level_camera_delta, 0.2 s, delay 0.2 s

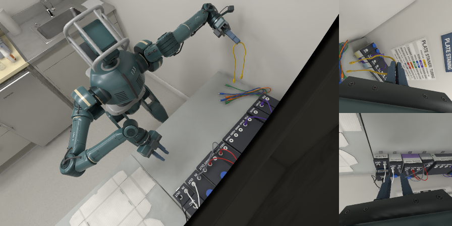R -177 798 299, 49 82 -28, 50 0 87, 25. L 211 599 761, 59 38 -71, -27 -74 -62, 4. Base. Camera 1039, -16 82 54, 98 19 0

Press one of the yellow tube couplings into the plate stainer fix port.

L500500500500500500501
